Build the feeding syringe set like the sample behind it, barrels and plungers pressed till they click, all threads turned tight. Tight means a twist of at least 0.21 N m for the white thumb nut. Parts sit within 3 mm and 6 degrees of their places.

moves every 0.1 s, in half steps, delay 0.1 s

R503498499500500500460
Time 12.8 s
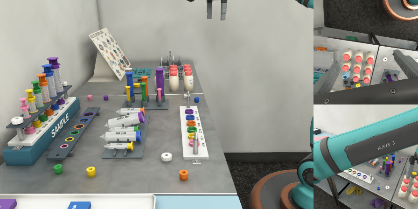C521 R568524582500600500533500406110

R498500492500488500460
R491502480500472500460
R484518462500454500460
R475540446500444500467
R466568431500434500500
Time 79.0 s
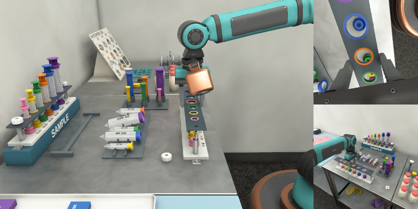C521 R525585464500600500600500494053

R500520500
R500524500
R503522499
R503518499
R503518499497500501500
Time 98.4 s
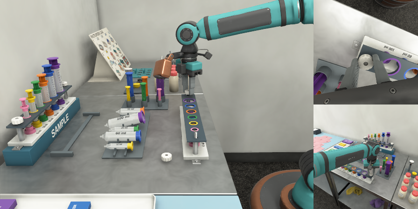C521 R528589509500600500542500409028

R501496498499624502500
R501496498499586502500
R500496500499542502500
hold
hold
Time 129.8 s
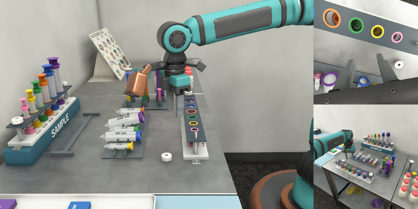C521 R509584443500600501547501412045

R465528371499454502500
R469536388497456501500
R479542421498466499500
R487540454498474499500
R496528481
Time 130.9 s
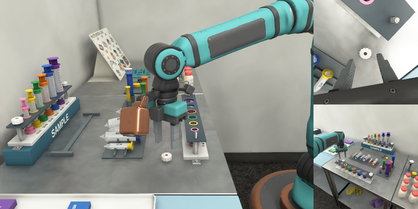C521 R502595417500600500576500435045

R502540501
R502536501
R502530501
R500518500
R502508501
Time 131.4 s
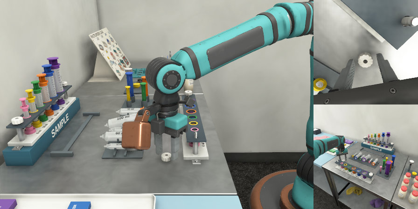C521 R502604417499600500576500435045

R502500501
hold
hold
R502498501500500500460
R502498501500500500460
R502498501500500500464
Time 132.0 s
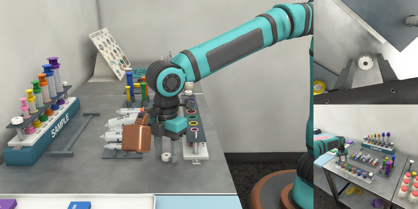C521 R502605417499600500576500435036

hold
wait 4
R502476501500498500500
R503452499500492500500
R507426500500478500500
R513414501500458500500
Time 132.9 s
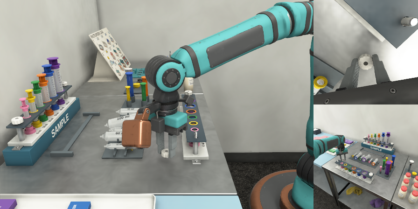C521 R502602417500600500577500436028

R526414504500434500500
R535422505500414500500
R543438506500402500500
R546450506500396500500
R546462506500396500500
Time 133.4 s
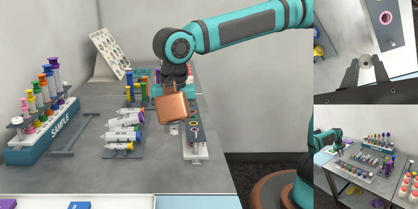C521 R508584418499600500600501492028

R546468506503396499500
R545472507503396499500
R545474507501396498500
R543478506500398500500
R539486506500406500500
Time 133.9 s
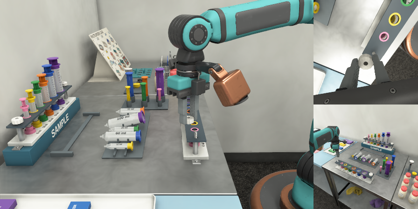C521 R518577420499600500574501567028

R528498504500426500500
R517510504501450498500
R506512502501474498500
hold
hold
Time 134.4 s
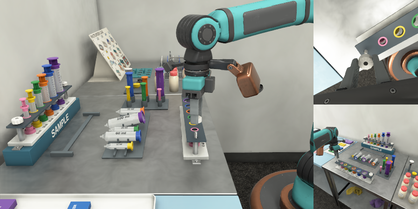C521 R523578420500600500537500593028

hold
R502516501
R503534502502502501500
R503542502
R503534499
R503528499
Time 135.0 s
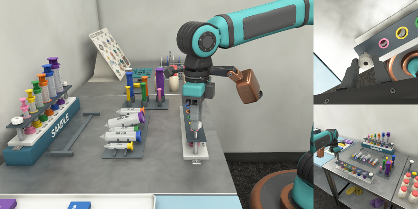C521 R523583420500600500537500593028

R502526501
R502524501
hold
hold
R504500500
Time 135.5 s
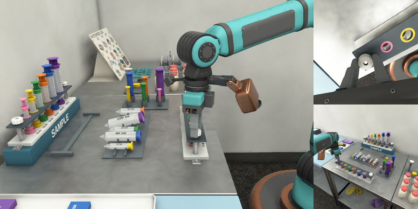C521 R523588420499600500537500593028

hold
R504500500500506500500
R504500500500542500500
R504500500498582499500
R504500500498610499500
R504500500498618499500
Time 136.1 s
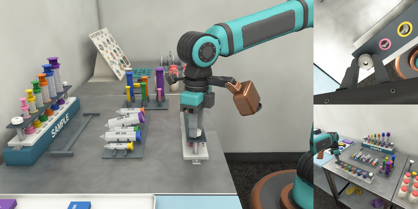C521 R523588420499600500557500582028

R504500500498620499500
R504500500497620501500
R504500500497620501500
R504500500497620501500
R504500500499620502500
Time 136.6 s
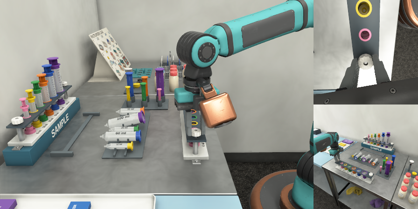C521 R523588420500600501600500504028

R504500500499620502500
R504500500499620502500
R504500500499622502500
R504500500499622502500
R504500500499622502500
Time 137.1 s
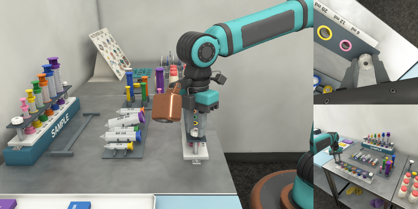C521 R523588420500600500563500422028

R504500500499620502500
R504500500500620500500
R504500500500620500500
R504500500500620500500
R504500500498620499500
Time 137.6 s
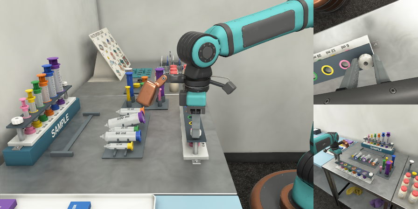C521 R523588420499600500474500403028

R504500500498620499500
R504500500497622501500
R504500500499622502500
R504500500497620501500
R504500500498620499500
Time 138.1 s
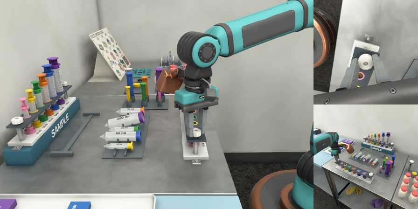C521 R523588420499600500407499464028

R504500500498620499500
R504500500498620499500
R504500500498620499500
R504500500497614501500
R504500500500580500500
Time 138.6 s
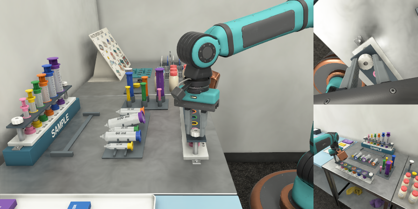C521 R523588420499600500416499554028

R504500500500540500500
hold
hold
hold
R504500500500500500510
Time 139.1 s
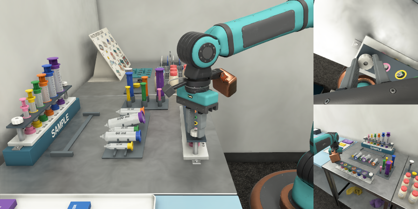C521 R523588420499600500439499580028

R504498500500494500500
R504498500500456500500
R502496501500412500500
R500496500501382498500
R500498500501374498500
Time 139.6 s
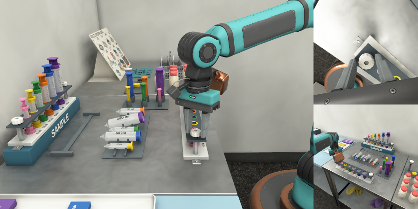C521 R523588420499600500417499555038

R502498501502372501500
R502498501502370501500
R503496502500370500500
R502498501500372500500
R502498501500372500500
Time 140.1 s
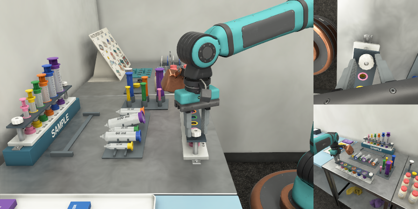C521 R523588420500600500409500458038

R502498501499372502500
R502498501499372502500
R502498501500372500500
R502496501502372501500
R502498501500372500500
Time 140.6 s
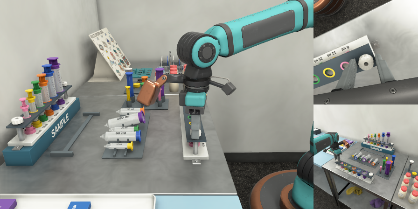C521 R523588420500600500486500401038

R502498501500372500500
R502498501500372500500
R502498501500372500500
R502496501500372500500
R502498501500372500500
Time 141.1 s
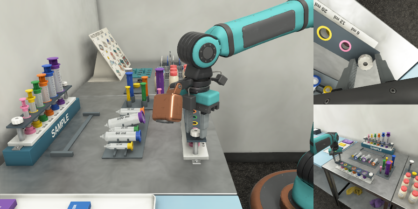C521 R523588420499600501577501436038

R502498501500372500500
R502498501501372498500
R502498501501370498500
R500498500501370498500
R500498500500372500500
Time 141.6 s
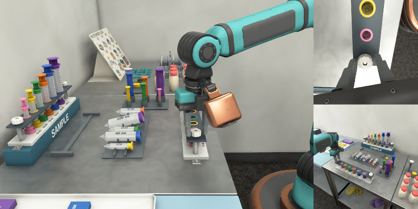C521 R523588420499600500595501531038

R502498501500372500500
R502498501501380498500
R503498499501416498500
hold
hold
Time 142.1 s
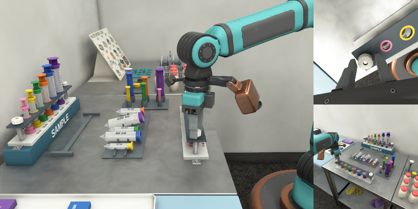C521 R523588420500600500539500592038

hold
hold
R502498501500500500485
hold
hold
hold
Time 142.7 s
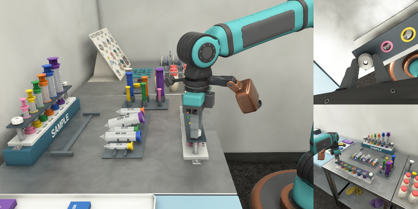C521 R523588420500600500537500593028

R502496501500524500500
R502496501499566502493
R502496501499606502504
R502496501499624502500
R502496501499628502500
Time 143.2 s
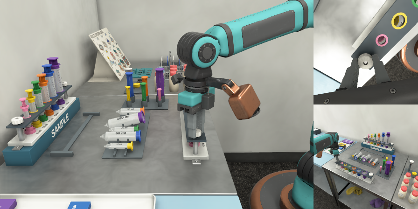C521 R523588420500600500573500568028

R502496501499628502500
R503496502499628502500
R503496502499628502500
R503496502499628502500
R503496502499628502500
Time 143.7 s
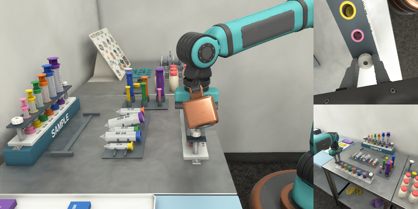C521 R523589420500600500597500475028

R503496502499630502500
R505496503499630502500
R505496503499628502500
R506496502500628500500
R506496502500628500500
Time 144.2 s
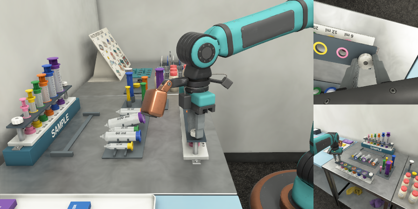C521 R522589420499600500530500405028

R506496502500628500500
R506496502500628500500
R504496500498628499500
R506496499498630499500
R506496499498628499500
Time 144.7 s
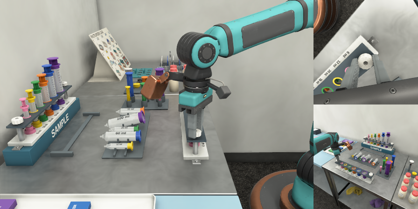C521 R522589420499600500435500424028

R506496499497628501500
R506496499497628501500
R504496498497628501500
R504496498498628499500
R504496498497628501500
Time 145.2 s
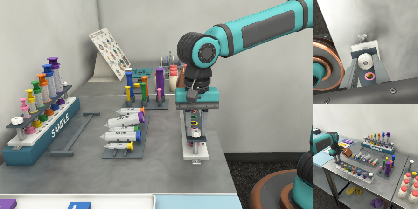C521 R523589421499600501401499514028

R504496498497630501500
R503496499497606501500
R503494499500562500500
hold
hold
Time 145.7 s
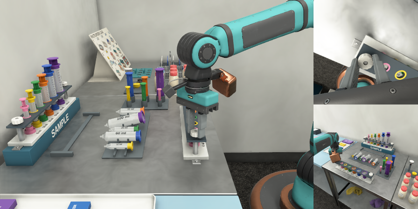C521 R523589420500600501439499579028

hold
R503496499499500502510
hold
hold
hold
R500500500500492500500
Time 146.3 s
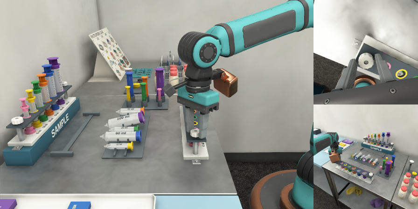C521 R523588420499600500440499580038

R502500501501454498500
R502498501501412498500
R502498501500382500500
R502498501500374500500
R502498501500372500500
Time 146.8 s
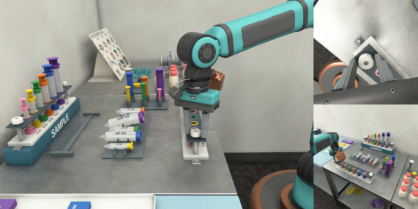C521 R523589420500600500412500547038

R502498501502372501500
R502498501502370501500
R503496499502370501500
R503496499500372500500
R502498501500372500500
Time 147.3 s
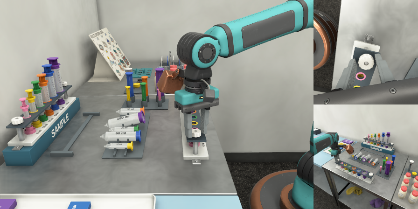C521 R523589420500600501414500450038

R502498501500372500500
R502498501500372500500
R502498501500372500500
R502498501500372500500
R502498501500372500500
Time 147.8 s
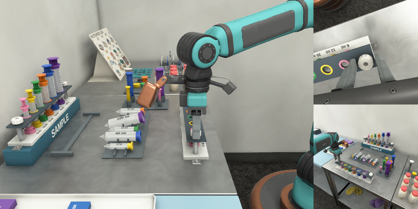C521 R523589420500600501496501400038

R502498501500372500500
R502498501500372500500
R502498501500372500500
R502498501500372500500
R502498501500372500500
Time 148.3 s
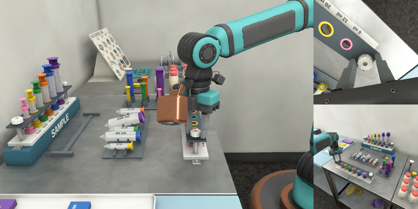C521 R523589420499600501583501444038

R502498501501370498500
R502498501501370498500
R502498501501372498500
R502496501501372498500
R502496501501372498500
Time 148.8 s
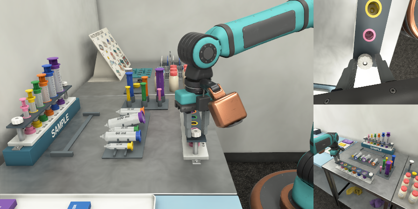C521 R523589420499600500591501541038

R500498500501378498500
R500498500500416500500
R502498501500460500500
hold
hold
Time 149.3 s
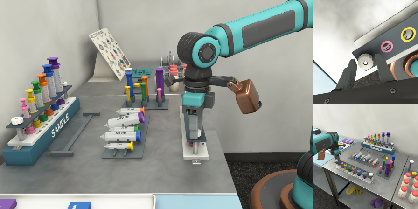C521 R523589420499600500537500593038

hold
R500498500500500500485
hold
R502498501
hold
R502498501500524500493
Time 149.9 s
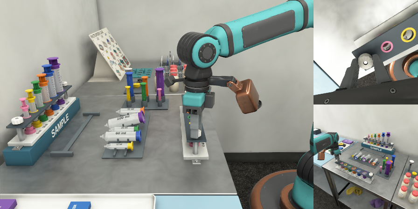C521 R523589420499600500537500593028

R502498501500568500504
R502498501500606500500
R502498501499624502500
R502498501499628502500
R503498502499628502500
